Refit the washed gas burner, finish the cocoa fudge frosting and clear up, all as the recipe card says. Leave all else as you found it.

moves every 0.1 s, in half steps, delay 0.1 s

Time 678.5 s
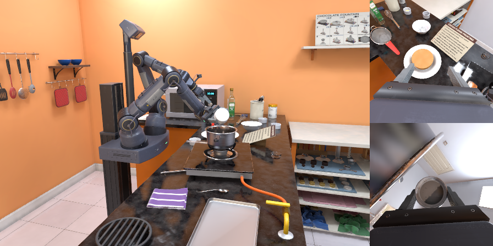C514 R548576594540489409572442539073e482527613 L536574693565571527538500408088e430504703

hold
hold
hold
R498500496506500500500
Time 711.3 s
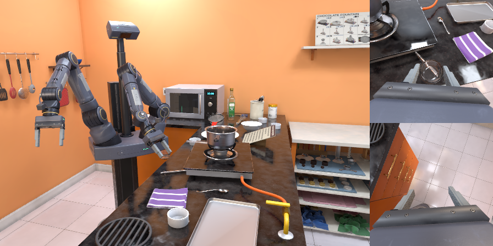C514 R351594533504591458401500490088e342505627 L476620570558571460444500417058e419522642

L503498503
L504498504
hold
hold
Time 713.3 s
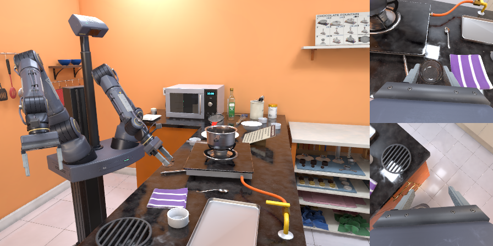C514 R384594459521591463413500450088e336505546 L482620545570571488483500401058e401522590

B520462538
B516470530
B511479521
B505489510
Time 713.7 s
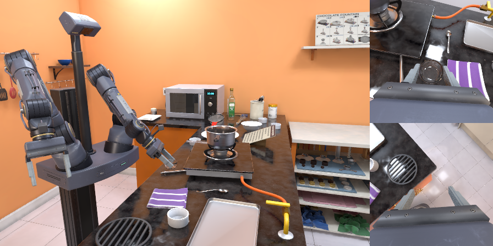C514 R396594444525591466419500441088e340505523 L485620540570571495493500400058e399522575

hold
hold
hold
hold
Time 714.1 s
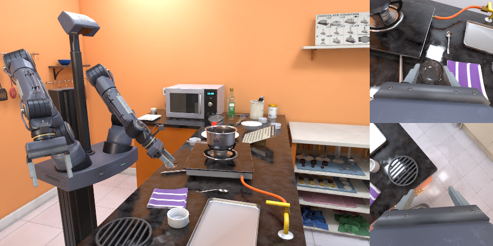C514 R398593443525591466420500440088e341505519 L485620540571571496494500400058e399522572

hold
hold
hold
L500510503
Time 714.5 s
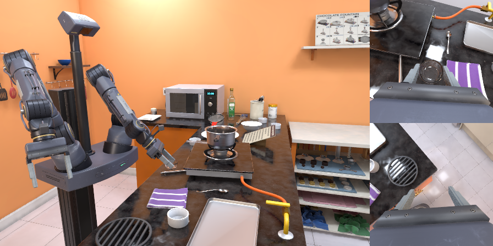C514 R398594443525591466420500440088e341505519 L485620539571571496494500400058e399522572

L501524501
L501546501
L503562503
L503566503
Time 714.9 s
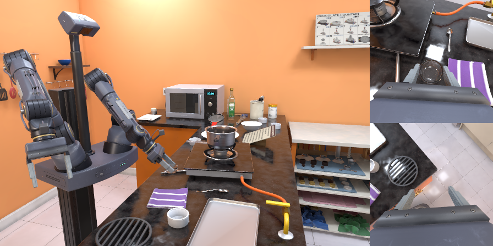C514 R398594443525591466420500440088e341505519 L486627539571571496494500400058e398526567

L500558503
L500542503
L500524503
L500510503
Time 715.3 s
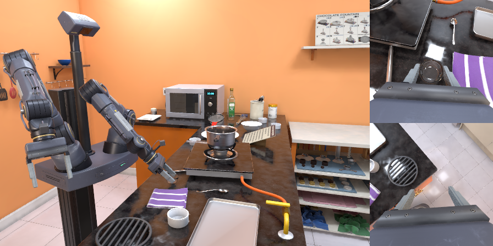C514 R398594443525591466420500440088e341505519 L486638539571571496494500400058e395538558

hold
hold
L497502503500500500510
hold
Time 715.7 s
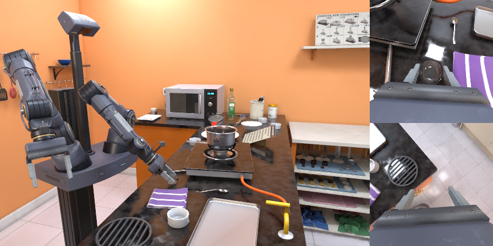C514 R398594443525591466420500440088e341505519 L486639539571571496494500400058e395539558

hold
hold
L499490501
L496474502
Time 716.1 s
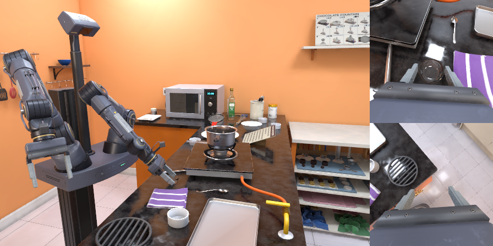C514 R398594443525591466420500440088e341505519 L486639539571571496494500400068e394540557

L493456505
L489436509
L497432519499502499500
L513444536500504497500
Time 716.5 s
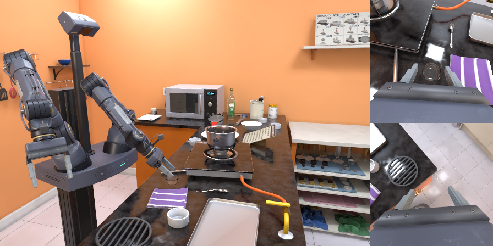C514 R398594443525591466420500440088e341505519 L484629540571571496494500400068e395531564

L532462556500504494500
L549476574498504493500
L556484584498506493500
L555484588498506493500
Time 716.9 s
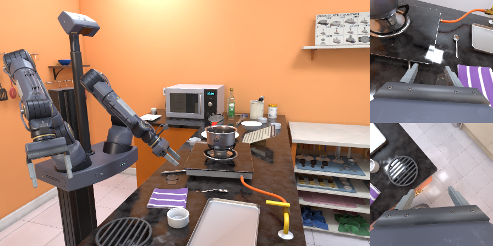C514 R398594443525591466420500440088e341505519 L492622552573568493491499400068e394527568

L553484594498506493500e500558452
L545484590498506493500e512564448
L540484593500506492500
L537482599500506492500
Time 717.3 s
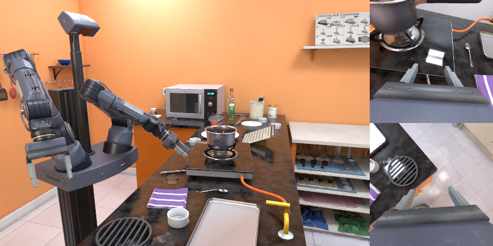C514 R398594443525591466420500440088e341505519 L503618571576564489486499401068e395538559

L532482599498506493500e581536468
L525484601497506492500
L519484601497506492500
L513484601498506493500e627502512
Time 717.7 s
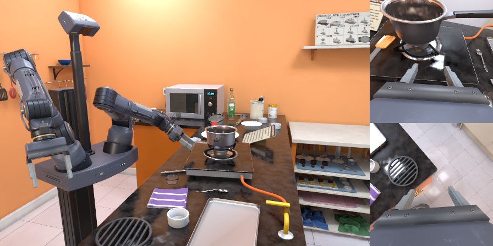C514 R398594443525591466420500440088e341505519 L509615592579560484481499402068e411546552

L509482603498508493500e637496527
L502484605500508492500e644490547
L495484604497506492500e642482567
L488482603497506492500e637482587
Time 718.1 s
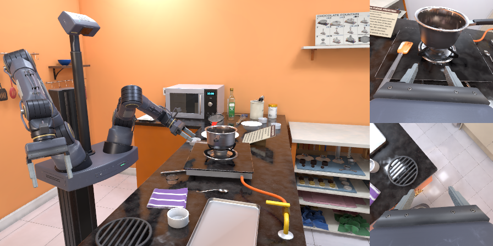C514 R398594443525591466420500440088e341505519 L511611614581555480476500403068e439544557

L482482600498506493500e625484603
L477482600498506493500e615484618
L474482598498506493500e592468637
L469484594498506493500e554440657
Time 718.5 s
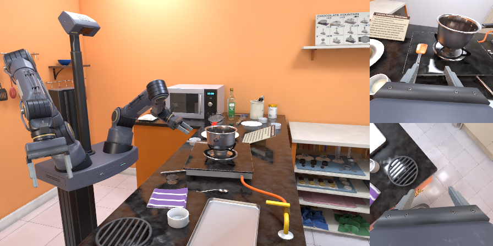C514 R398594443525591466420500440088e341505519 L507608635583551476472500404068e467541579

L471486579498506493500e517430648
L477488558e494444611
L486492533e487466561
L495498512500502500500e493486523
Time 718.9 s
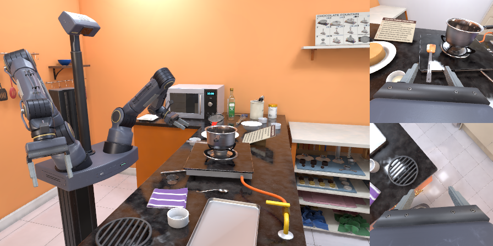C514 R398593443525591466420500440088e341505519 L502605650584547472469500405068e473528608

Le497498506
L500498500500500500500
L499498501
hold
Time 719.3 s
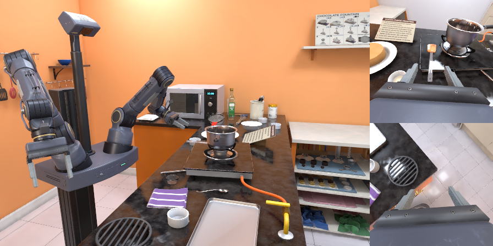C514 R398594443525591466420500440088e341505519 L502605650584547472468500405068e472526611

hold
hold
hold
hold
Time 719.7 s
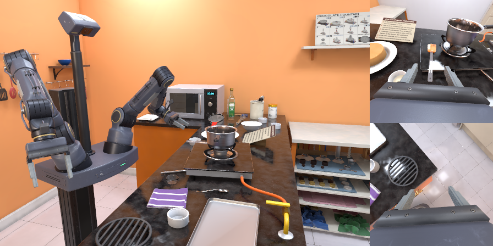C514 R398594443525591466420500440088e341505519 L502605651584547472468500405068e472527611

L497500500
hold
hold
hold
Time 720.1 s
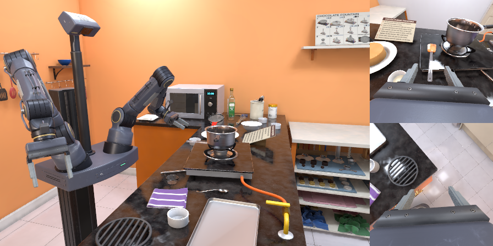C514 R398594443525591466420500440088e341505519 L502605650584547472468500405068e472527611

L501512499500500500476
L506528497
L513550495500498500500e533532517
L518566492e545548516
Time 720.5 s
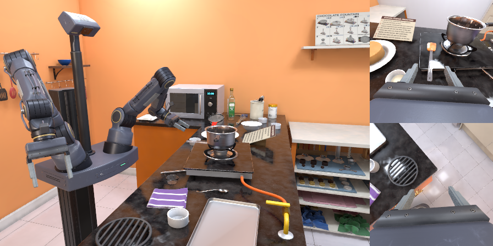C514 R398594443525591466420500440088e341505519 L503609650584547472468500405065e474528613

L519572491e547556513
L519568491e543558509
L522552490
L524538492
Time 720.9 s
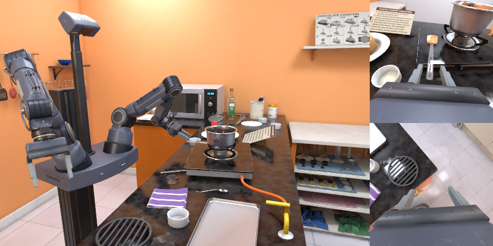C514 R398594443525591466420500440088e341505519 L508624647584547473469500405044e483539616

L519526493
L515520495500498500500
L510510498
hold
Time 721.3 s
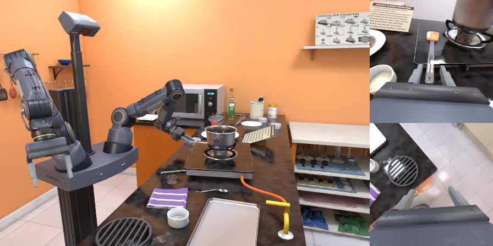C514 R398594443525591466420500440088e341505519 L512630646584547473470500405044e486544615

hold
hold
hold
hold
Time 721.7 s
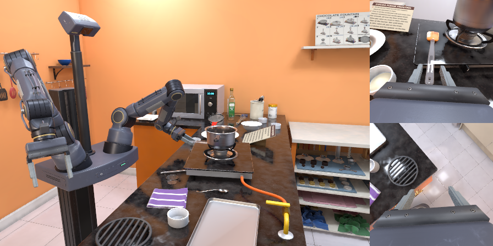C514 R398594443525591466420500440088e341505519 L512630646584547473470500405044e486544615

Le490476526
Le477452555
Le471446568
Le467450570
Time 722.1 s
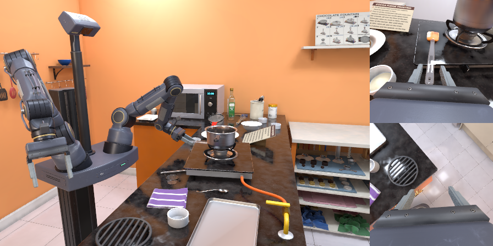C514 R398594443525591466420500440088e341505519 L512630646584547473470500405044e484540620

Le465454571
Le464462570
Le463468564
Le463474561
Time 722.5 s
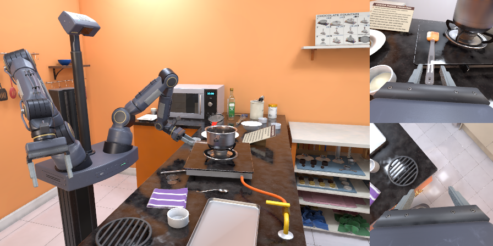C514 R398594443525591466420500440088e341505519 L512630646584547473470500405044e477530635

Le465478560
Le475486539
hold
hold
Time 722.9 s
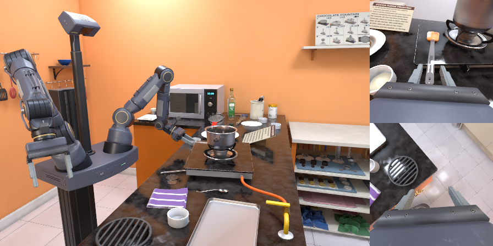C514 R398594443525591466420500440088e341505519 L512630646584547473470500405044e470526647

hold
L497498500500500500460
L497498500500500500460
L499498501500500500460
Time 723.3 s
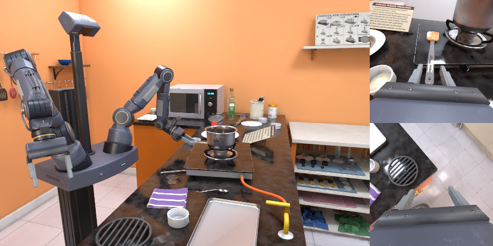C514 R398594443525591466420500440088e341505519 L512629646584547473470500405044e470526647

L499500501
hold
L497500500500500500469
hold
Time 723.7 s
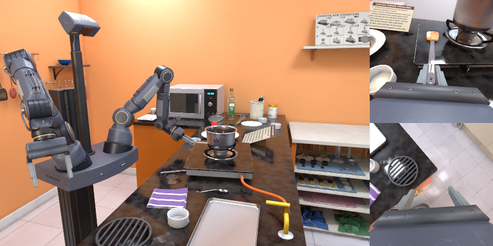C514 R398594443525591466420500440088e341505519 L512630646584547473470500405018e470526647

hold
L499490501
L497474500
L499452499
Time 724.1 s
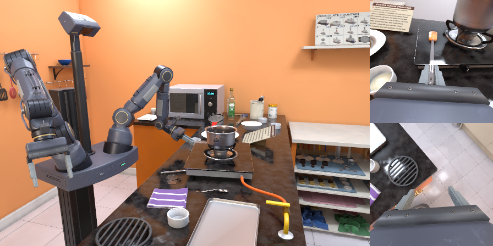C514 R398594443525591466420499440088e341505519 L512628646584547473470500405012e469525647

L504430496497498500500
L510414492493494505500
L518402486488486508500
L523400483483482509500
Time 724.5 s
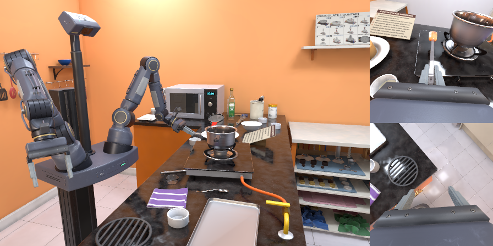C514 R398594443525591466420499440088e341505519 L514613645584549475473496404012e450512647

L529396480482480511500
L527396482482478511500
L527398482481476512500
L526404480479476511500
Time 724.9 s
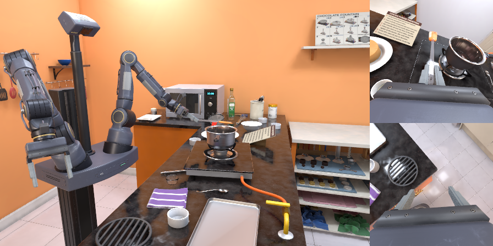C514 R398594443525591466420500440088e341505519 L520591640583553481489482402012e419505654

L526412480479476511500
L526418480479476514500
L526420478478474515500
L524424476478474515500
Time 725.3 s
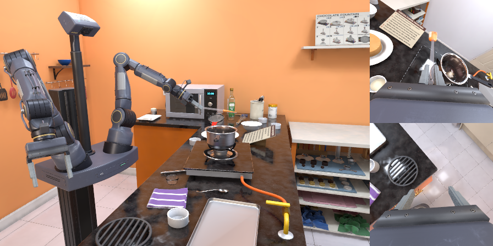C514 R398594443525591466420500440088e341505519 L526573636580558487510467406012e409507661

L523432478478474512500
L521436476477472514500
L521442476477472514500
L519446476477472514500
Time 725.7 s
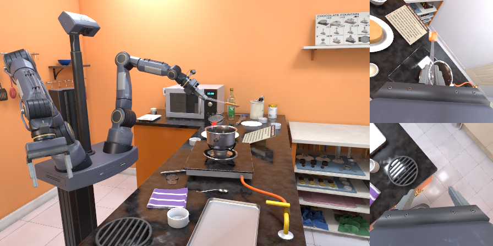C514 R398594443525591466420500440088e341505519 L531559630575566493533454417012e413507660

L517454478477474514500
L516460479477474514500
L516464479477472514500
L515468478478472515500
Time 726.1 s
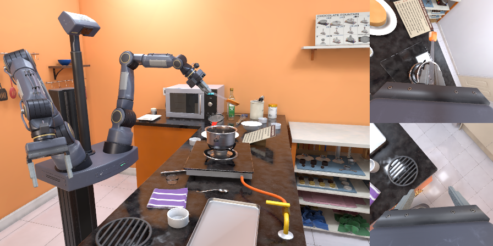C514 R398594443525591466420500440088e341505519 L535549625568573496553446435012e420506656

L513472480478472515500
L512476478477472514500
L510480480477474514500
L510482480477474514500
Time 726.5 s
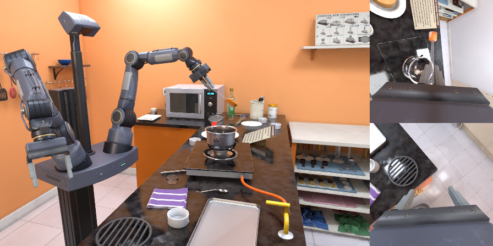C514 R398594443525591466420500440088e341505519 L538544620560580496571444458012e429505651

L510484480478472512500
L510484480477472514500
L509484478477472514500
L510486480477472514500
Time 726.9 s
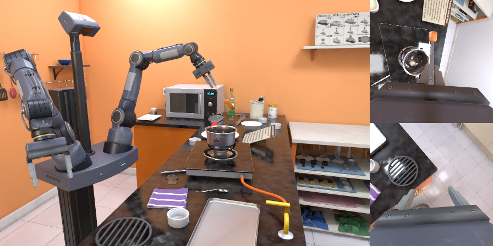C514 R398594443525591466420500440088e341505519 L540541616552585493583448483012e436506646

L509488478478474515500
L509490478478474515500
L509492476477472514500
L510492471477472514500
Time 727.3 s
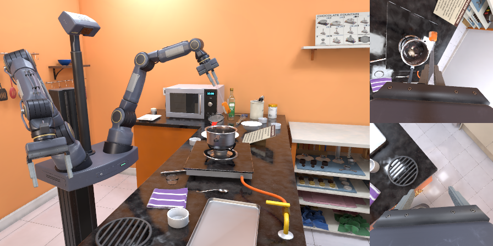C514 R398594443525591466420500440088e341505519 L543538610544589488590457509012e444507641

L510494471477474514500
L510496471477472514500
L509498473477472514500
L509498473478472515500
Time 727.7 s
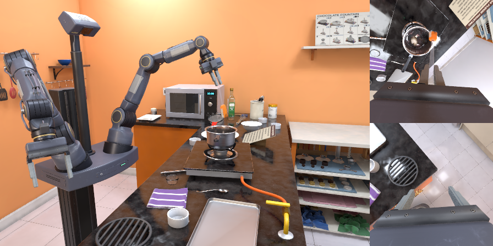C514 R398594443525591466420500440088e341505519 L545538604537591481589471534012e451510636

L510498471478474515500
L511500470477474514500
L510500471477472514500
L507498474479476514500
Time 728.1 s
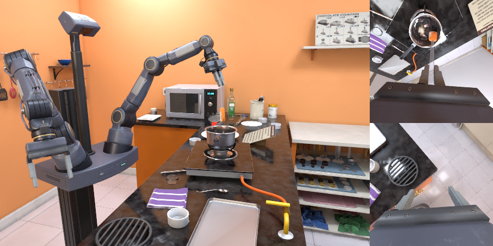C514 R398594443525591466420500440088e341505519 L548538598531591472583488555012e458513631

L506498481485482511500
L504498490490490505500
L500498497496494502500
hold
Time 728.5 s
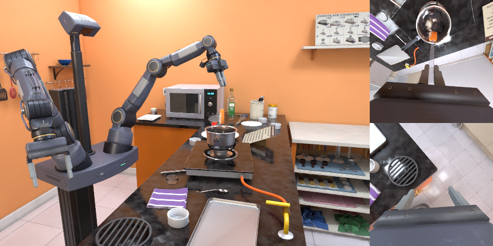C514 R398594443525591466420500440088e341505519 L549538594529590467576500565012e462516629

hold
hold
hold
L499512501
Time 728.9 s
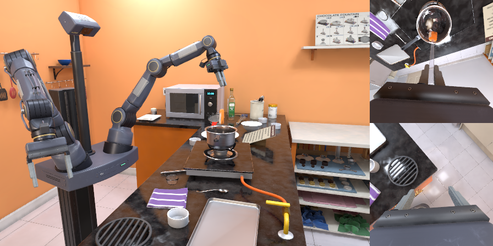C514 R398594443525591466420500440088e341505519 L549538594529590467575500566012e462516629

L499528501
L497552503
L496572504
L497586506
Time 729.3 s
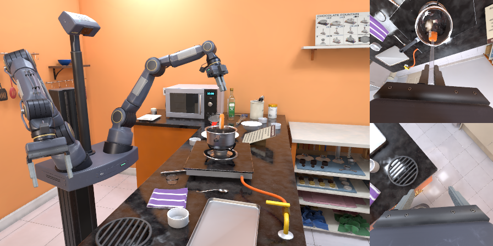C514 R398594443525591466420500440088e341505519 L549546594529590467576500566012e460514631

L499584504
L499568501499500501500
L497546503
L497530503
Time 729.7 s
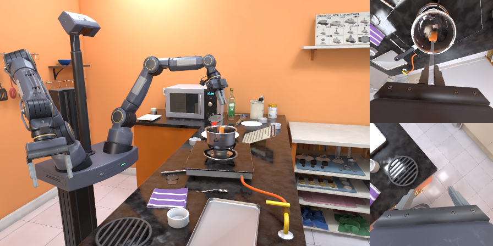C514 R398594443525591466420500440088e341505519 L549563594528590467576501566012e457513635

L499518501
L497508500
L497502500
hold
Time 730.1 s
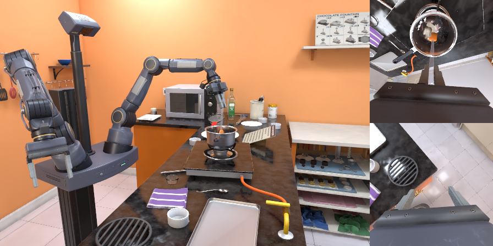C514 R398594443525591466420500440088e341505519 L549566594529590467576500565012e457513635

hold
L499506501
L499510501
hold
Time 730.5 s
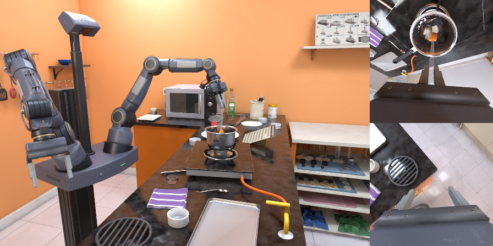C514 R398594443525591466420500440088e341505519 L549566594529590467576500566012e457513635

hold
hold
hold
L499502501
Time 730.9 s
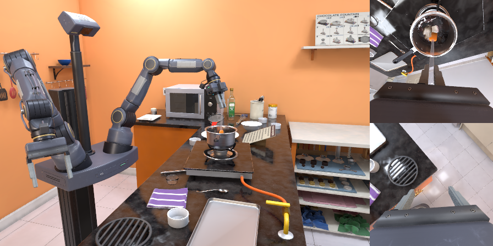C514 R398594443525591466420500440088e341505519 L549566594529590467576500566012e457513635

L499496504
L492494520
L482494532
L464494510
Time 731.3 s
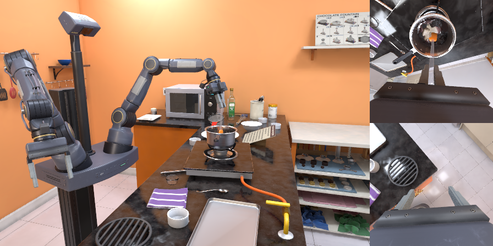C514 R398594443525591466420500440088e341505519 L548566597528590467576501566012e456513636

L453496474
L477496442
L514498431
L551500441
